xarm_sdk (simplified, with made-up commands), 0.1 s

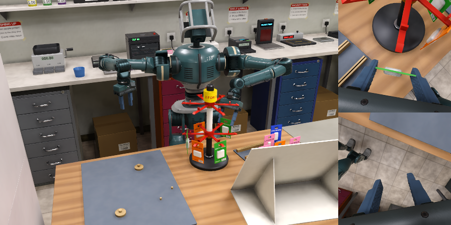R 379 -422 248, -1 1 -100, 70 -72 -1, 46. L 448 84 144, 39 -35 -85, -68 -74 -1, 62. Base. Camera 1918 -321 907, -90 7 -42, 9 100 -3
right.set_servo_cartesian([378.6, -422.3, 248.1, -179.4, 0.0, 44.3])
right.set_gripper_position(358)
left.set_servo_cartesian([448.2, 84.1, 144.3, -179.3, -31.5, -43.0])
left.set_gripper_position(475)
base.move(0.0, 0.0, 0.0)

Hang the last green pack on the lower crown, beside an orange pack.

right.set_servo_cartesian([378.6, -422.5, 248.0, -179.4, 0.0, 44.3])
left.set_servo_cartesian([463.4, 72.1, 150.2, -179.3, -31.5, -43.0])
left.set_gripper_position(463)
